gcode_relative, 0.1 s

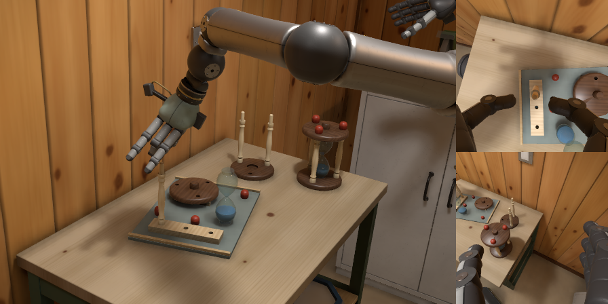R 489 -196 1271, 67 50 -55, 66 -73 15, 126, tips 0 -75 145, 23 74 147, 0 74 147, -23 74 147. L 610 548 1046, 34 24 -91, 42 -91 -8, 38, tips 0 29 129, 23 -103 129, 0 -27 131, -23 -102 129. Base. Camera -293 1260 1558, 64 -65 -40, -70 -71 5

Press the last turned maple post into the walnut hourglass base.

T2 G91 G1 X0.2 Y-0.2 Z-7.0 A0.0 B0.0 C0.0 S28.2
